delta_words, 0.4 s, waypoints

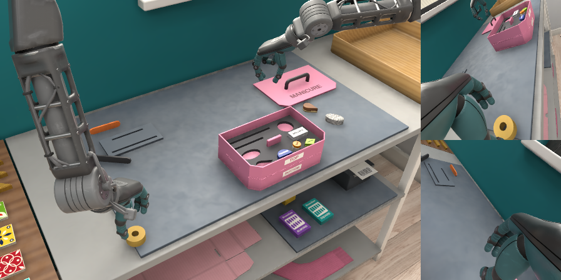R 171 673 1092, 0 100 0, -89 0 45, 25, tips 15 26 124, 23 66 125, 6 67 125, -10 40 66. L -163 726 602, 1 100 0, -31 1 -95, 58, tips 15 -10 124, 24 -83 125, 7 -83 125, -10 -40 66. Base. Camera 1560, 0 64 77, 100 0 0

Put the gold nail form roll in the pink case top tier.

R open 1t500500500i500500501m500500500r500500500 L left 1 down 44 away 2 tipaway 0t500500500i500500500m500500500r500500500 B500500500
